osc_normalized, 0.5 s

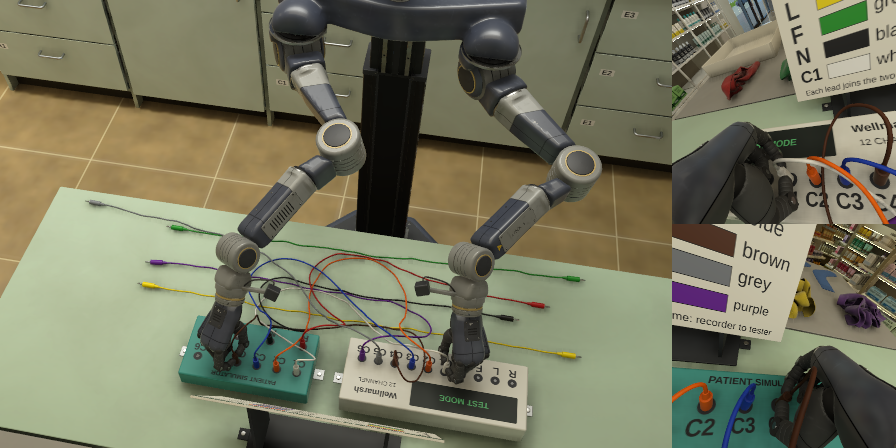R 719 -214 58, 12 22 -97, 91 -42 2, 1, tips 18 34 106, 19 57 108, 7 44 65, -10 41 58, -21 40 52. L 667 212 74, 12 -22 -97, -91 -42 -2, 0, tips 18 -35 105, 19 -58 107, 7 -44 65, -10 -41 58, -21 -41 52. Base. Camera 1362 103 1427, -60 -10 -80, -18 98 1

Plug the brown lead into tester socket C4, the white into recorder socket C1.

[-0.003, 0.001, -0.036, 0.000, 0.000, 0.000, 1.00, 0.000, 0.000, 0.000, 0.000, 0.000, 0.000, 0.000, 0.006, -0.010, -0.005, 0.009, -0.007, -0.004, 0.011, -0.010, -0.002, 0.006, -0.035, 0.000, 0.000, 0.000, 1.00, 0.000, 0.000, 0.000, 0.000, 0.000, 0.000, 0.000, -0.011, -0.006, -0.004, -0.015, -0.012, -0.002, -0.006, -0.006, 0.000, 0.000, 0.000]
